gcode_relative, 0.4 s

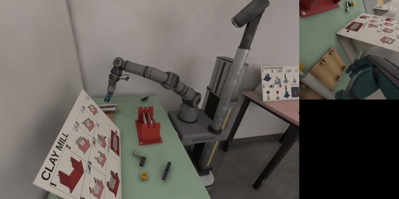R 606 -22 127, 40 -23 -89, 18 97 -17, 42, tips 12 12 105, 18 66 105, 3 66 106. Base. Camera 523 751 536, -20 -85 -48, -98 20 5

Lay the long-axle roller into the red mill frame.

G91 G1 X17.3 Y-15.1 Z-34.5 A-1.0 B0.9 C5.9 S41.6
